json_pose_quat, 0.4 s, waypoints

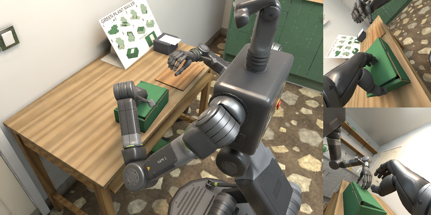R 369 -163 1020, 15 89 -42, 6 42 91, 29, tips 15 24 124, 21 68 125, 4 69 126, -12 70 122, -27 70 109. L 425 63 941, 19 -4 -98, -14 99 -7, 88, tips 15 8 122, 22 -95 125, 4 -96 125, -13 -96 122, -28 -97 106. Base. Camera -132 748 1767, 39 -61 -69, -84 -53 0
{"right": {"position": [0.369, -0.163, 1.020], "rotation": [0.045, 0.067, 0.841, 0.535], "gripper": 0.029, "thumb": [0.015, 0.024, 0.124], "index": [0.021, 0.068, 0.125], "middle": [0.004, 0.069, 0.126], "ring": [-0.012, 0.070, 0.122], "little": [-0.027, 0.070, 0.109]}, "left": {"position": [0.425, 0.063, 0.941], "rotation": [0.092, -0.072, 0.993, -0.026], "gripper": 0.088, "thumb": [0.015, 0.008, 0.122], "index": [0.022, -0.095, 0.125], "middle": [0.004, -0.096, 0.125], "ring": [-0.013, -0.096, 0.122], "little": [-0.028, -0.097, 0.106]}, "base": [0.000, 0.000, 0.000]}

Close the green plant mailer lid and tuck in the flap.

{"right": {"position": [0.400, -0.276, 1.005], "rotation": [0.150, 0.233, 0.810, 0.517], "gripper": 0.023, "thumb": [0.015, 0.027, 0.124], "index": [0.021, 0.066, 0.126], "middle": [0.004, 0.066, 0.125], "ring": [-0.012, 0.067, 0.121], "little": [-0.027, 0.069, 0.109]}, "left": {"position": [0.426, 0.062, 0.933], "rotation": [0.038, -0.080, 0.994, 0.070], "gripper": 0.082, "thumb": [0.015, 0.002, 0.124], "index": [0.022, -0.094, 0.126]}}
